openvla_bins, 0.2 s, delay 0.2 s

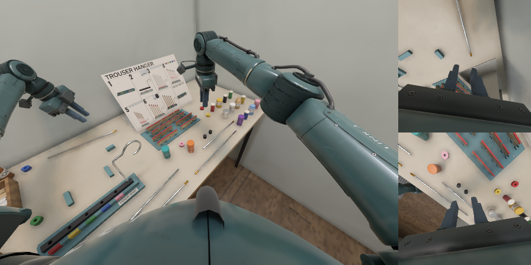R 20 -131 561, -1 70 71, -25 -69 68, 30. L -491 -68 565, 26 52 81, -16 -81 57, 26. Base. Head 3 46. Camera 1288, 0 -70 -72

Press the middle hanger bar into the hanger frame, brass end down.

128 128 128 128 128 128 69 130 134 145 124 122 99 60 128 128 128 128 128
